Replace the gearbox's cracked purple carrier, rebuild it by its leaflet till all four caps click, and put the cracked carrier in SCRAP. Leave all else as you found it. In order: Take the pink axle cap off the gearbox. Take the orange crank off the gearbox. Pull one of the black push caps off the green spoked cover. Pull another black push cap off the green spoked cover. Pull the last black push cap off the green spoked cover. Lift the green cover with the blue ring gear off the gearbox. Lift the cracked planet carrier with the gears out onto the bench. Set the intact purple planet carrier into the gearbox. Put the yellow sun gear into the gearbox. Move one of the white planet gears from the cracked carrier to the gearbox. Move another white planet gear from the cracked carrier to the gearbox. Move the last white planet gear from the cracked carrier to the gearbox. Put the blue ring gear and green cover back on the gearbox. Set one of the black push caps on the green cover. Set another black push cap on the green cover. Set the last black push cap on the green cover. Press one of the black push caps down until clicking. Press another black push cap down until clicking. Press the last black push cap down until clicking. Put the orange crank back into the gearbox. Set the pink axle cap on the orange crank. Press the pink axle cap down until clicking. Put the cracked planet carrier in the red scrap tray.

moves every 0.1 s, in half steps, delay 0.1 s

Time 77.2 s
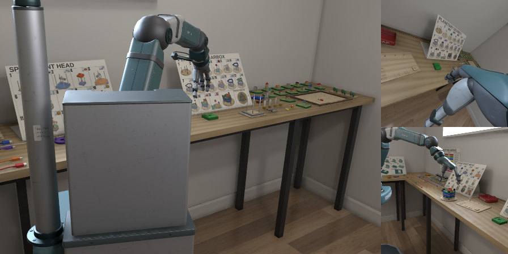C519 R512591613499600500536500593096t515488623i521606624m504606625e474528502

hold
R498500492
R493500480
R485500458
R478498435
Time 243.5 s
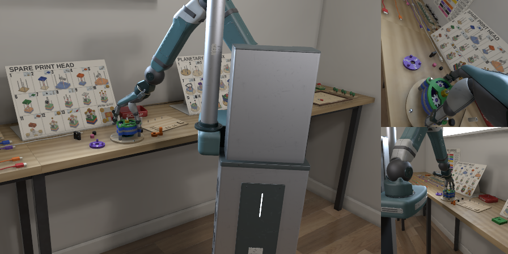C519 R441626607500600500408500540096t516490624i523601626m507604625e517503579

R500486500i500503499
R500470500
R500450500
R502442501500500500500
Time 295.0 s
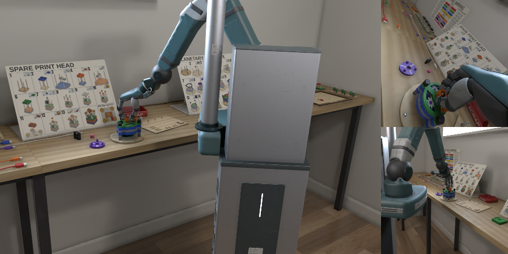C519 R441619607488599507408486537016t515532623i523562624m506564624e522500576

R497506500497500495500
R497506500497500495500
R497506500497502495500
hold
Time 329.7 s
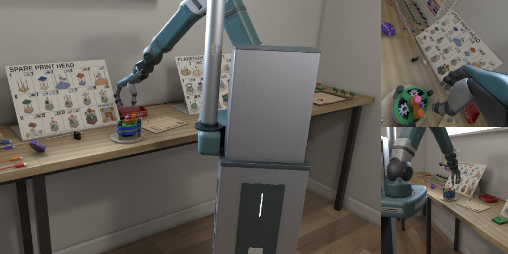C519 R438609619500600500411500546045t515517624i524577625m506577625e525499579

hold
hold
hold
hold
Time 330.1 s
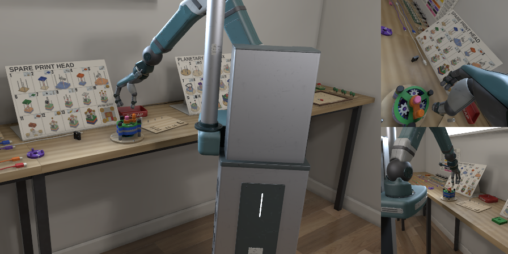C519 R438609619500600500411500546045t515517624i524577625m506577625e525499579

R490500490500498500500t500488500i500511500m500512500
R478500480500494500500
R456502462500488500500
R439504449500484500500
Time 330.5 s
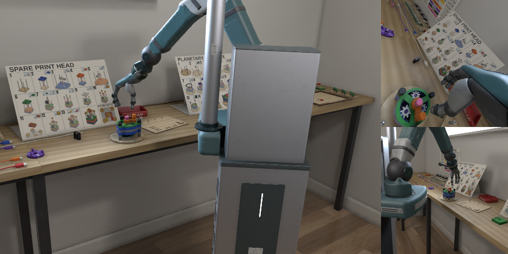C519 R435609616500600500410500543064t515507625i524586626m506587625e522500578

R424504435500482500500
R419506428500482500500i500501500
R416510426499482502500
R416516426499482502500
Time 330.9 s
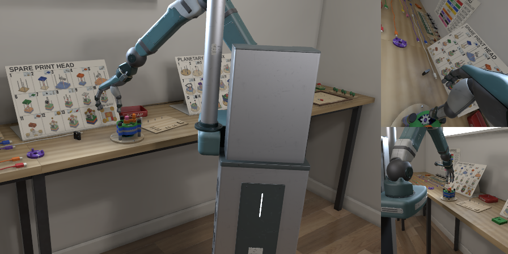C519 R419611603501600500405501531068t515505624i524588626m506588625e512505575

R416522426499484502500
R419528425499484502500
R419528425500484503500
R419530428502484501500
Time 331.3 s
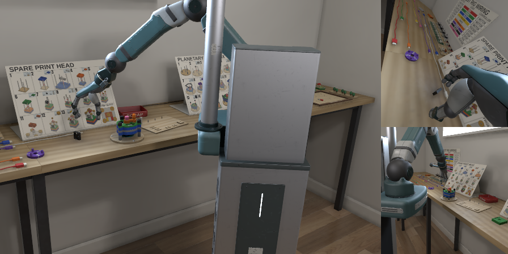C519 R402616588501600500402501520069t515505624i524588626m506588625e500515571

R419530428500486500500
R419530428499488502500
R419530428500488503500
R421528429500488503500
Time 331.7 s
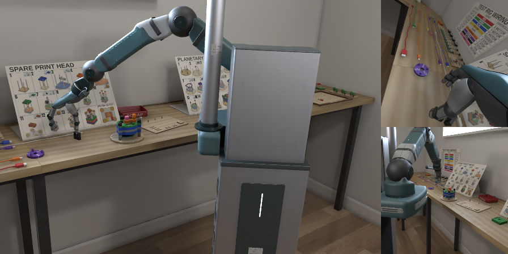C519 R384622573501600500400501509069t515505624i524588626m506588625e489529566

R426528433499490502500
R432524441499492502500
R450518457500494503500
R468510472500496503500
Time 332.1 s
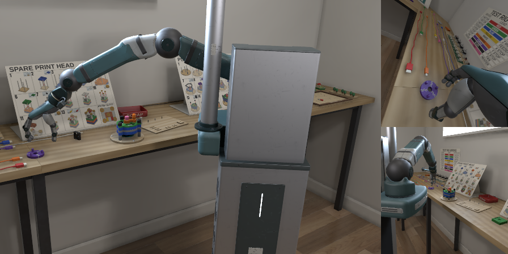C519 R369628560501600500400501502069t515505624i524588626m506588625e480546561

R487504487
hold
R501500498500500500500
hold
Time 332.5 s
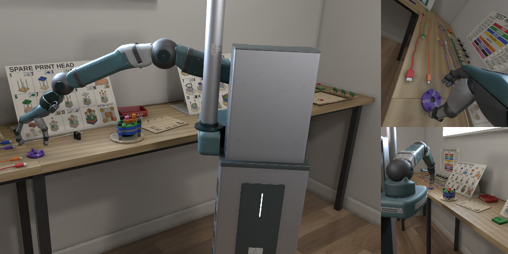C519 R367629557500600500400500501069t515505624i524588626m506588625e479548560

R500500500
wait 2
R503508500
R504518498
R506532499
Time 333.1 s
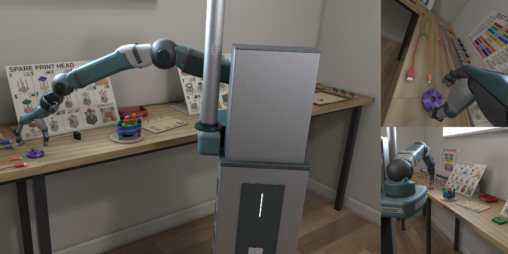C519 R367631557500600500400500501069t515505624i524588626m506588625e479549560

R503540500
R503536500
R500526500
R500512500
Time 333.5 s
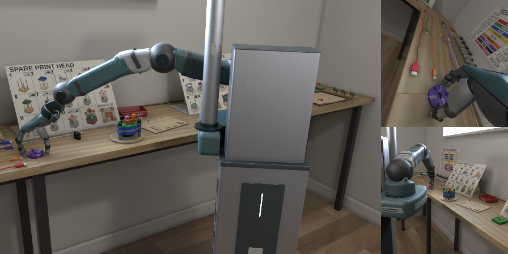C519 R367638557500600500400500501069t515505624i524588626m506588625e478552560

hold
R503502500
hold
hold
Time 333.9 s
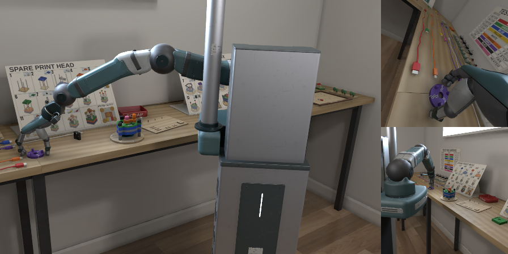C519 R367638557500600500400500501069t515505624i524588626m506589625e478552560

Rt500506500i500495500m500494501
Rt500502500i500499500m500499500
Rt500506500i500498500m500497500
Rt500509500i500496500m500495500
Rm500494500
R500502500t500508500i500495500m500494500
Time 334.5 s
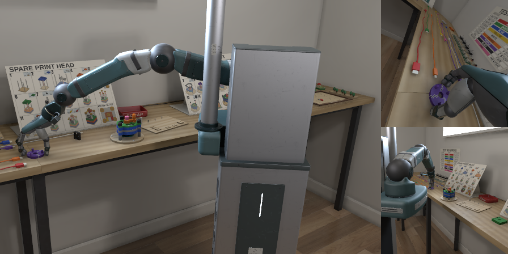C519 R367638557500600500400500501058t515512625i524584626m506585625e478552560

Rt500508499i500495499m500494499
Rm500494499
Rt501508499i499495500
Rt501509499m500495500
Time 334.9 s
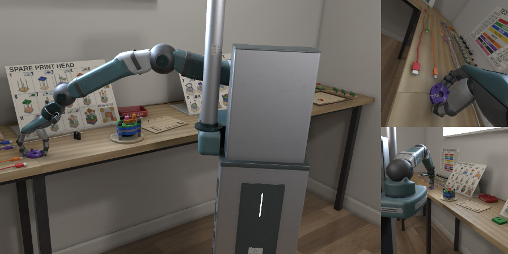C519 R367638557500600500400500501052t515514624i524580625m506582625e478553560

hold
Rm500495500
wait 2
R500496500
R502490501
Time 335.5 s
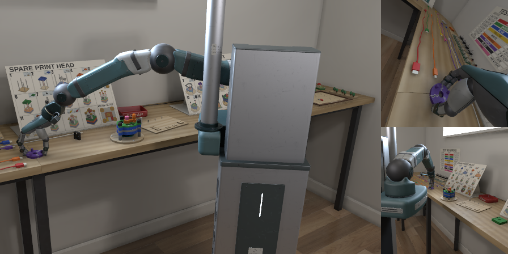C519 R367638557500600500400500501052t515514624i524580626m506581625e478552560

R504478501
R508468499
R510466500
R510474500
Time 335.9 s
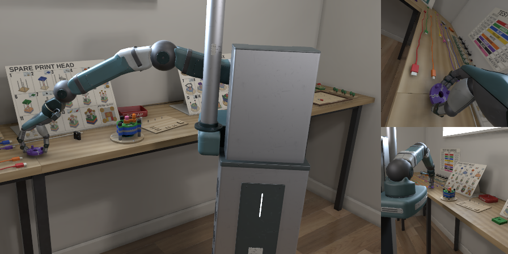C519 R368633557500600500400500501052t515515624i524580626m506581626e480547560

R506484499
hold
hold
hold
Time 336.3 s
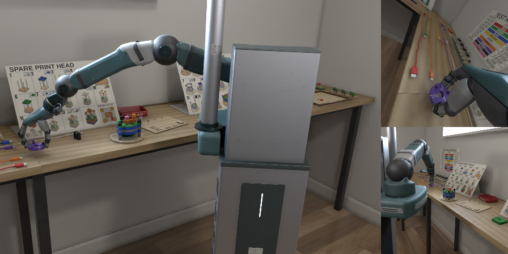C519 R369631557500600500400500501052t515515624i524580626m506581626e480545560

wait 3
R509496507
R522490517500502500500
R539480534500504500500t499509499i500496499
R555472549500508500500
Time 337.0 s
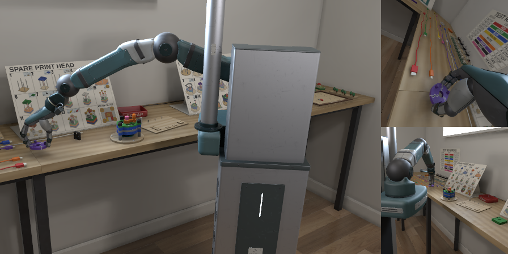C519 R372629559500600500400500502052t515515624i524580626m506581626e483539562

R568468559500510500500
R575464563500510500500
R579464565500512500500
R579464568500512497500
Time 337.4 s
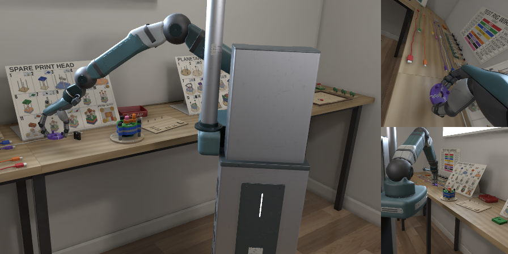C519 R387623572499600500400499509051t514515624i524580625m506582626e493522567

R579464568500512497500
R578464569501514498500
R579464568500514500500
R579466568501514498500t502509499
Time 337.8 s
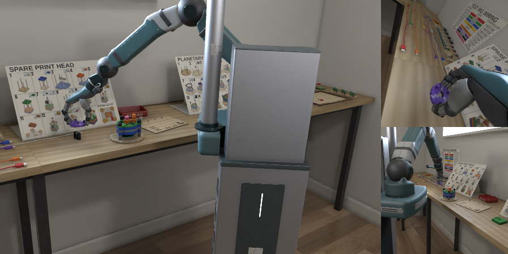C519 R403615586499600500402499519051t514515624i524580625m506582626e505510571

R579476571500516497500
R581484572500518497500
R582492573501518498500
R582496573501518498500
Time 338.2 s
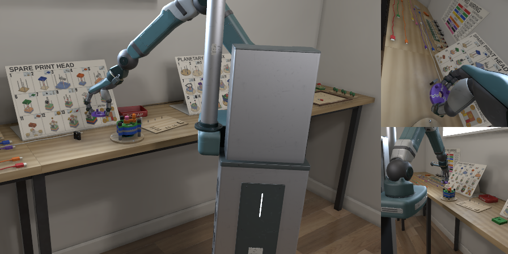C519 R420610600500600500405500530051t515515624i524580625m506581626e516502575

R582500573501518498500
R582500573501520498500
R582500573500522500500
R584500574500522500500
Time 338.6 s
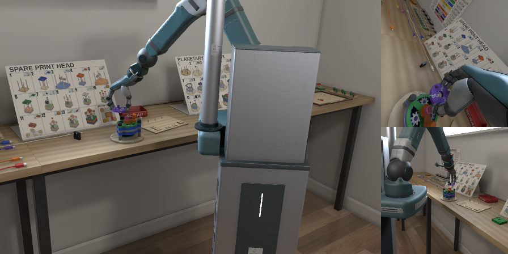C519 R437610614499600500410500543051t515515624i524580625m506581626e525498578

R577502579501522498500
R567506586500522497500
R541510596501522498500
R516516605501518498500
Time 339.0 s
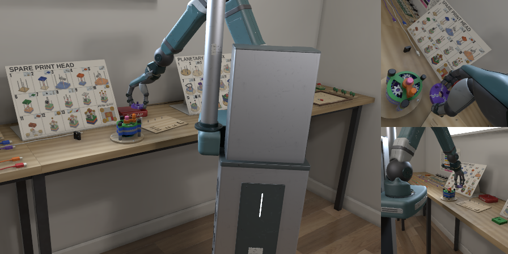C519 R452611631500600500418500557051t515515624i524580625m506581626e530498582

R489522607501514498500
R469524603500512500500
R460524601502510501500
R457524599502508501500
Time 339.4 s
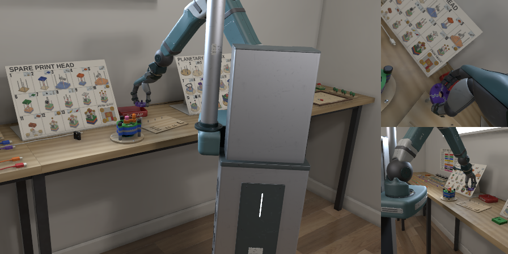C519 R448616652500600499425501566051t515515624i524580625m506581626e522506594

R457526596502508501500
R457526596502506501500
R459524590502506501500
R463520578502504501500
